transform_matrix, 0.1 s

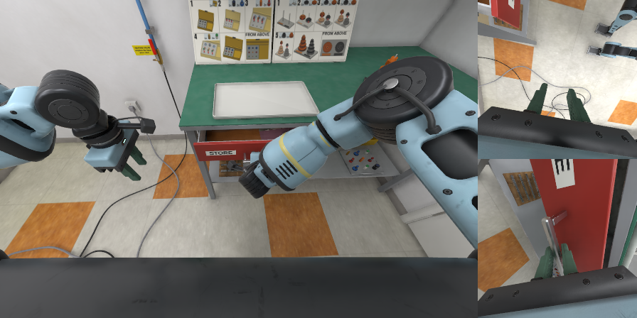R 566 -83 723, 76 -18 -63, 64 3 77, 17. L 433 269 877, -1 0 -100, -100 -3 1, 39. Base. Head 0 54. Camera 206 0 1239, 58 0 -81, 0 -100 0
right matrix: 0.122 0.642 0.757 0.566 0.983 0.027 -0.181 -0.083 -0.137 0.767 -0.627 0.723; gripper: 0.017
left matrix: 0.034 -0.999 -0.006 0.433 -0.999 -0.034 -0.002 0.269 0.002 0.007 -1.000 0.877; gripper: 0.039
base: 0.000 0.000 0.000
head: -0.001 0.950

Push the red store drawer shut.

right matrix: 0.127 0.638 0.759 0.587 0.983 0.022 -0.183 -0.083 -0.133 0.770 -0.624 0.722; gripper: 0.012
left matrix: 0.035 -0.999 -0.007 0.433 -0.999 -0.035 -0.001 0.269 0.001 0.007 -1.000 0.877
